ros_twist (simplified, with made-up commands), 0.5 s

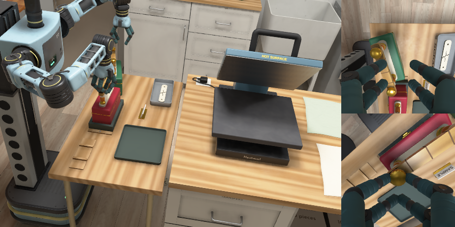R 373 -104 207, 0 0 -100, 60 80 0, 18, tips 19 -17 130, 19 17 130, -19 6 127, -19 -6 126. L 361 267 261, 0 0 -100, 100 -1 0, 35, tips 18 26 131, 19 -25 131, -19 -25 131, -19 25 131. Base. Camera 736 -1334 1090, -4 79 -61, 99 12 9

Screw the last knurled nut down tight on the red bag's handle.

right_twist: {linear: {x: -0.039, y: -0.009, z: 0.000}, angular: {x: 0.00, y: -0.01, z: -2.14}}
right_gripper: {position: 0.003}
right_thumb: {thumb_x: 0.000, thumb_y: 0.000, thumb_z: 0.000}
right_index: {index_x: 0.000, index_y: 0.000, index_z: 0.000}
right_middle: {middle_x: 0.000, middle_y: 0.000, middle_z: 0.000}
right_ring: {ring_x: 0.000, ring_y: 0.000, ring_z: 0.000}
left_twist: {linear: {x: 0.000, y: 0.000, z: 0.000}, angular: {x: 0.00, y: 0.00, z: 0.00}}
left_gripper: {position: 0.035}
left_thumb: {thumb_x: 0.000, thumb_y: 0.000, thumb_z: 0.000}
left_index: {index_x: 0.000, index_y: 0.000, index_z: 0.000}
left_middle: {middle_x: 0.000, middle_y: 0.000, middle_z: 0.000}
left_ring: {ring_x: 0.000, ring_y: 0.000, ring_z: 0.000}
cmd_vel: {linear: {x: 0.000, y: 0.000}, angular: {z: 0.000}}
